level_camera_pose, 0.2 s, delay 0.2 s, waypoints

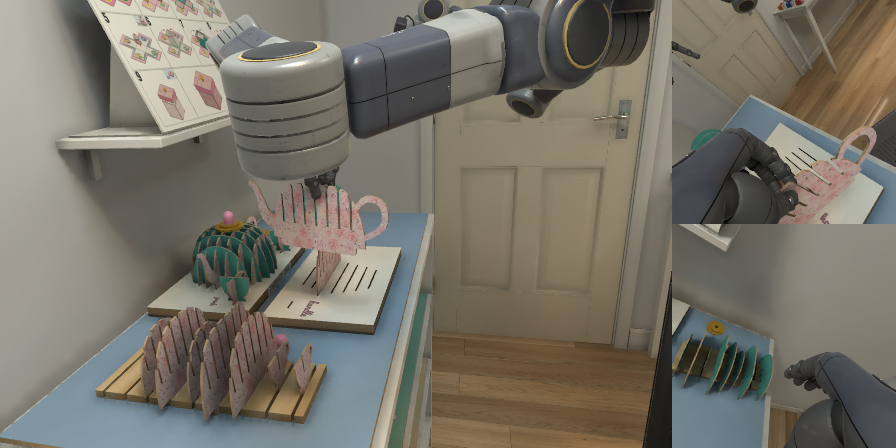R 112 120 1208, 0 100 0, -82 0 57, 96, tips 15 -12 123, 21 106 124, 4 106 125, -13 107 122, -28 104 102. L -40 197 755, 0 100 -3, -62 -2 -79, 0, tips 16 -42 124, 21 -56 125, 4 -54 123, -10 -40 66, -21 -39 60. Base. Camera 436, -2 32 95, 100 6 0
R528530552500600500418500557096t500500500i500500500m500500500r500500500l500500500 L490549439500600497438498421000t500500500i500500500m500500500r500500500l500500500 B500500500

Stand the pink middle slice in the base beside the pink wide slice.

L497549454500600497403500478000t502486494i499506498m500505498l499500500
